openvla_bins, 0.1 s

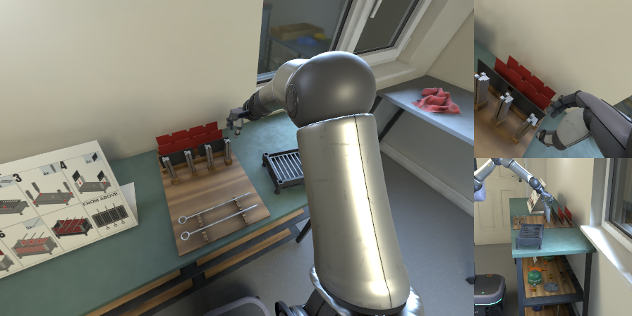R -14 -96 662, -25 70 67, -40 -70 59, 30, tips 12 18 104, 20 61 105, 6 61 105, -8 33 55. Base. Head -18 48. Camera 623, 0 -67 -74

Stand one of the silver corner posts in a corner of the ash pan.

128 128 128 128 128 128 97 128 128 128 128 128 128 128 128 128 128 128 128 132 134 128 128 128
